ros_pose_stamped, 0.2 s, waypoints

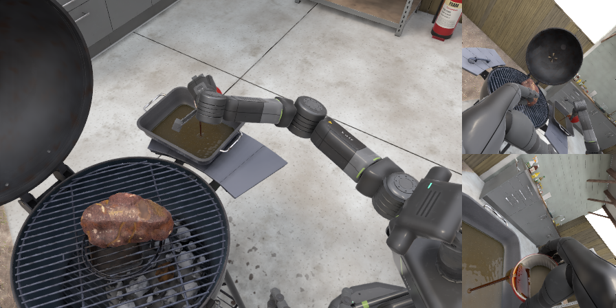R 536 -657 143, -28 -46 -84, 36 -86 35, 83, tips 16 -8 124, 21 90 125, 4 91 125, -13 87 122, -28 86 109. L 451 37 318, -17 -97 -19, -99 17 4, 96, tips 15 12 123, 21 -106 124, 4 -106 125, -13 -107 122, -28 -104 102. Camera 627 254 971, -12 -63 -77, -98 18 0
right_pose: {position: {x: 0.5364, y: -0.6572, z: 0.1427}, orientation: {x: 0.948, y: 0.148, z: -0.180, w: 0.215}}
right_gripper: {position: 0.0832}
right_thumb: {thumb_x: 0.0156, thumb_y: -0.0076, thumb_z: 0.1242}
right_index: {index_x: 0.0205, index_y: 0.0902, index_z: 0.1252}
right_middle: {middle_x: 0.0044, middle_y: 0.0909, middle_z: 0.1255}
right_ring: {ring_x: -0.0125, ring_y: 0.0868, ring_z: 0.1220}
right_little: {little_x: -0.0279, little_y: 0.0859, little_z: 0.1092}
left_pose: {position: {x: 0.4515, y: 0.0374, z: 0.3181}, orientation: {x: 0.507, y: -0.580, z: 0.399, w: 0.497}}
left_gripper: {position: 0.0960}
left_thumb: {thumb_x: 0.0150, thumb_y: 0.0120, thumb_z: 0.1231}
left_index: {index_x: 0.0211, index_y: -0.1056, index_z: 0.1242}
left_middle: {middle_x: 0.0040, middle_y: -0.1062, middle_z: 0.1253}
left_ring: {ring_x: -0.0126, ring_y: -0.1069, ring_z: 0.1215}
left_little: {little_x: -0.0281, little_y: -0.1044, little_z: 0.1022}

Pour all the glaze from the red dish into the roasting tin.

right_pose: {position: {x: 0.5430, y: -0.6543, z: 0.1451}, orientation: {x: 0.927, y: 0.154, z: -0.243, w: 0.241}}
right_gripper: {position: 0.0683}
right_thumb: {thumb_x: 0.0136, thumb_y: 0.0174, thumb_z: 0.1272}
right_index: {index_x: 0.0208, index_y: 0.0717, index_z: 0.1244}
right_middle: {middle_x: 0.0048, middle_y: 0.0794, middle_z: 0.1243}
right_ring: {ring_x: -0.0123, ring_y: 0.0832, ring_z: 0.1217}
right_little: {little_x: -0.0279, little_y: 0.0849, little_z: 0.1093}
left_pose: {position: {x: 0.4517, y: 0.0375, z: 0.3178}, orientation: {x: 0.507, y: -0.579, z: 0.399, w: 0.498}}
